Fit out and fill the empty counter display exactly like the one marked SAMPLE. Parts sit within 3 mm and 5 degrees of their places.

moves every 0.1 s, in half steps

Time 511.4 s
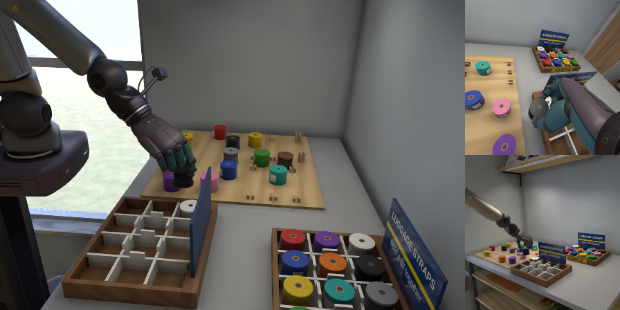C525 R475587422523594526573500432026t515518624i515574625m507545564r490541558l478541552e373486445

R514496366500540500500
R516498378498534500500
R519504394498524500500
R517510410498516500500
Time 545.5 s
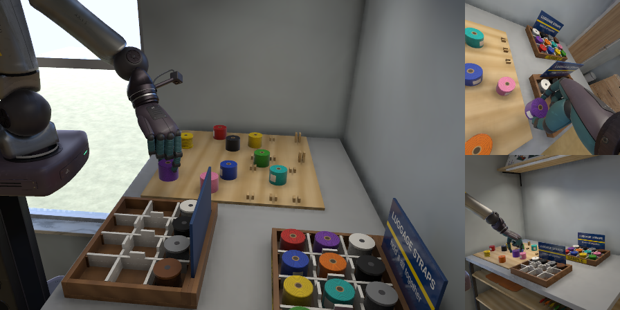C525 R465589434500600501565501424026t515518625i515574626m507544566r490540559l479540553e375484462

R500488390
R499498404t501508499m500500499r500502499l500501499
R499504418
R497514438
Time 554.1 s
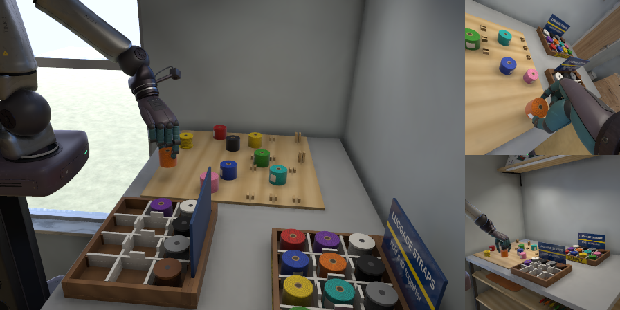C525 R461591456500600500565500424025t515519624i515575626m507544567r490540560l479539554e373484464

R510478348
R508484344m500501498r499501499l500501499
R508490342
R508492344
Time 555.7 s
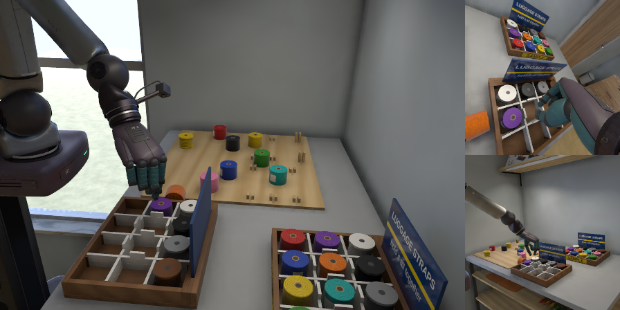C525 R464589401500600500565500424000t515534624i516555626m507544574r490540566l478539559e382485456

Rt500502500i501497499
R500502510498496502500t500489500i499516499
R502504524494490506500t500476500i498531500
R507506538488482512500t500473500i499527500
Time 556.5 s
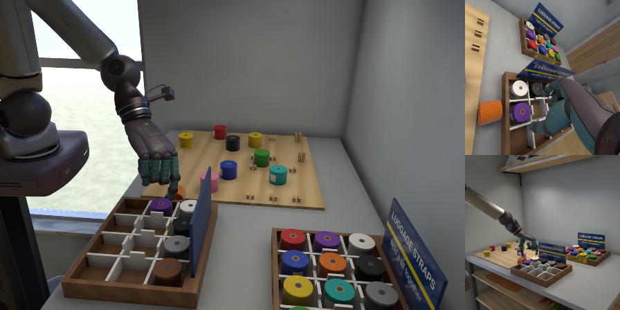C525 R465590408490599488577500436043t515507624i515586626m507544574r490540566l478539559e383485458

R509510546472462518500
R507508546472462516500
R505510548470462516500
R505510548470462514500
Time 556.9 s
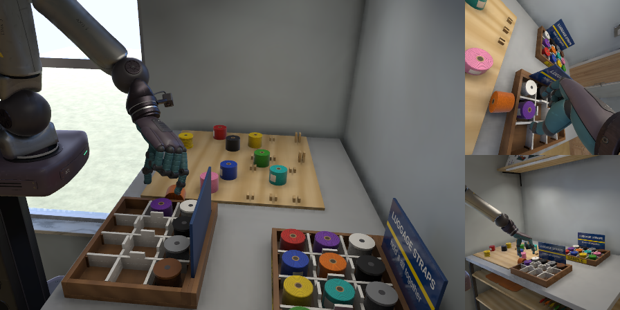C525 R466592415484594471588500453043t515507624i515586626m507544574r490540566l478539559e383485459

R507510548468462512500
R505512546468462510500
R505512546466462508500
R503512546466462508500
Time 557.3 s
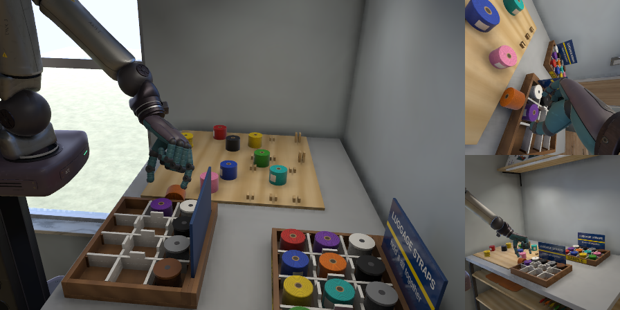C525 R467593422486587452596500472043t515507624i515586626m507544574r490540566l478539559e385485460

R503512546466462506500
R503514546468462504500
R503516548468462502500
R503518546474470500500
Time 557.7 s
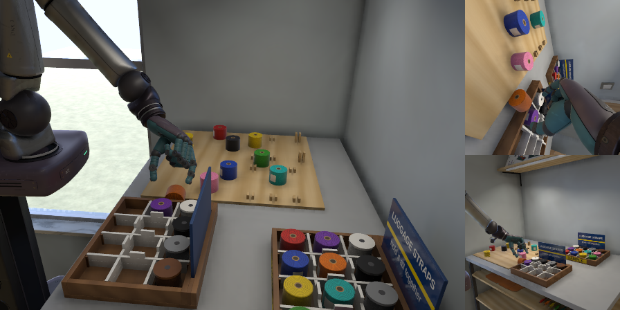C525 R469595428495576435600500492043t515507624i515586626m507544574r490540566l478539559e387485461

R503520538482480500500
R502518526
R500512512496494500500
hold
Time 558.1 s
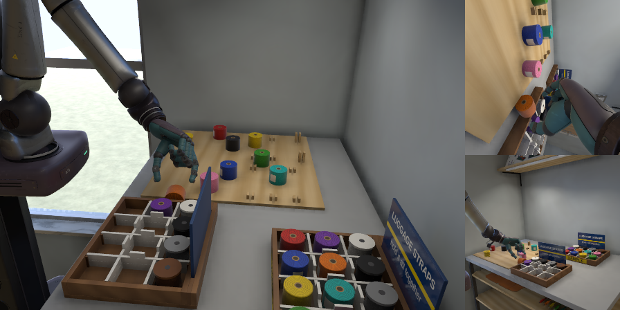C525 R470598433500571429600500501043t515507624i515586626m507544574r490540566l478539559e392486461

hold
hold
hold
hold
R498512498
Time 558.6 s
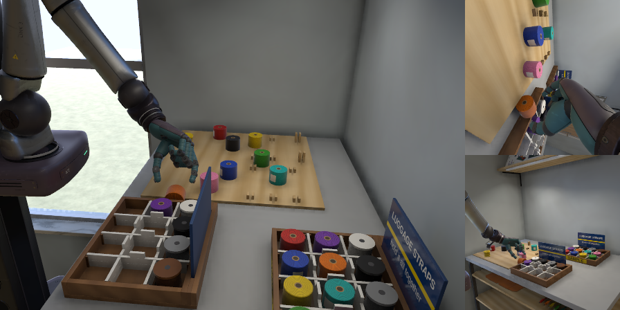C525 R470598433501571429600500501043t515507624i515586626m507544574r490540566l478539559e392486461

R498522496
R498534496
R500536496
R498536496
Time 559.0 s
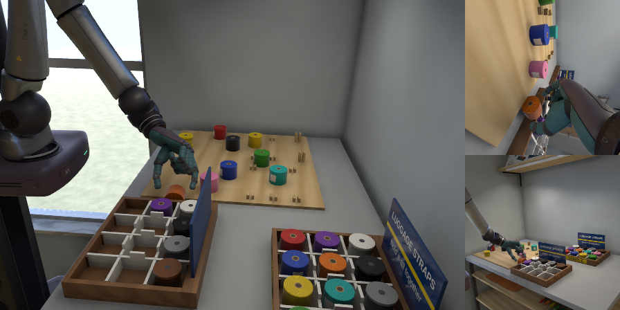C525 R470603433501571429600500501043t515507624i515586626m507544574r490540566l478539559e396488460

R498532498
R498528498
R498522500
R498516498
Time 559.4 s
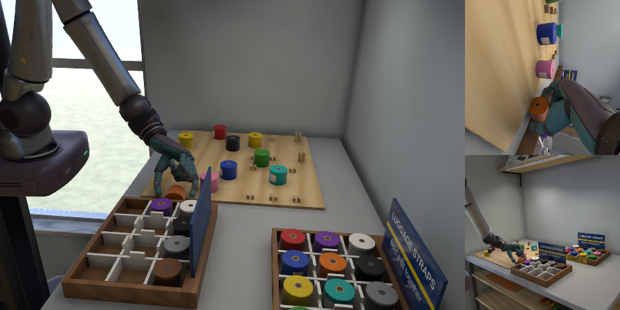C525 R470607432501571429600500501043t515507624i515586626m507544574r490540566l478539559e402489459

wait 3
R498498500
hold
Rt500506500i500496500
hold
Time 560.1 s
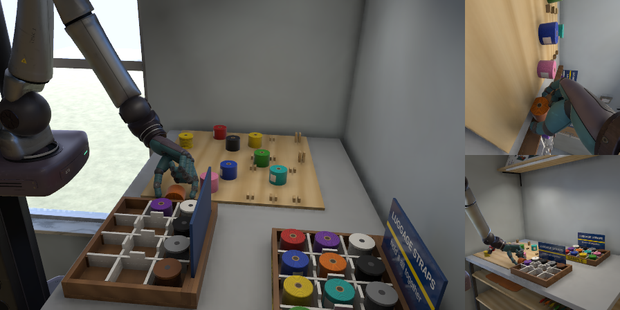C525 R469608432501571429600500501042t515508624i515586626m507544574r490540566l478539559e403490459

Ri500496500
Rt500504500i500495500
hold
Rt500503500i500495500
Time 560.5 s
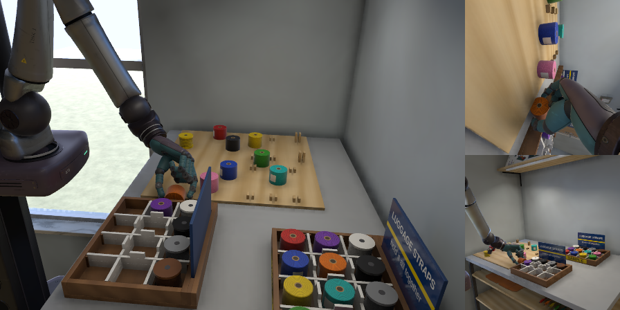C525 R470608433501571429600500501032t515514624i515579626m507544574r490540566l478539559e403490459

Rt500503500i500495500
Rt500503500i500495500
Rt500504500i500494500
Rt500499500i500499500
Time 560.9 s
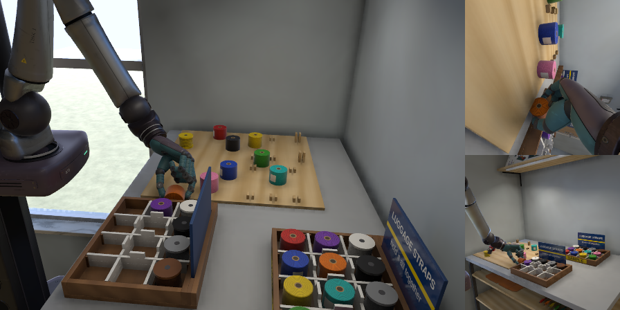C525 R470608433501571429600500501028t515516624i515575626m507544574r490540566l478539559e403490459

Rt500505499i500495499r500500499
Rt501510499i501490498m500500497r500500497l501501498
Rt501514498i501487497
Rm500500497r500500497l501501497
Rt501514498i502487498m500500497r500500497
Rm500500497l501500498
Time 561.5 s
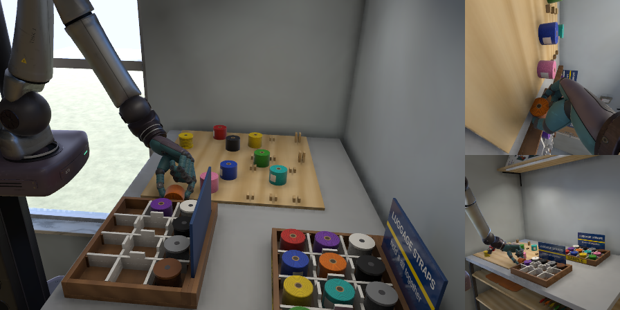C525 R469608433501571429600500501026t515517624i515573625m507544570r490540562l479540556e403490459

Ri501487498m500500497r500500497l500500498
hold
Rm500500497r500501497l500500498
R498496498
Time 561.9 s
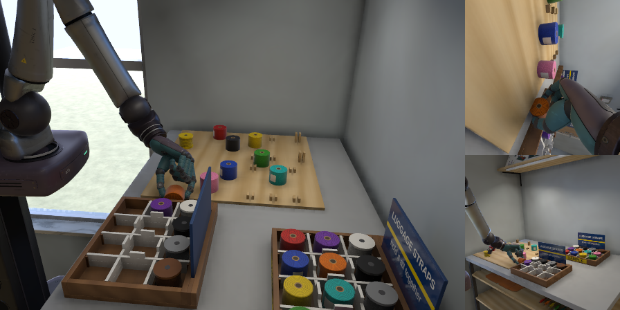C525 R470608433501571429600500501026t515518624i515573626m507544567r490540559l479540554e403490459

R498482500m500500497r500501498l500501498
R498464500502498500500
R496448506508500500500
R494438510516500500500m500501499r500501499l500501499
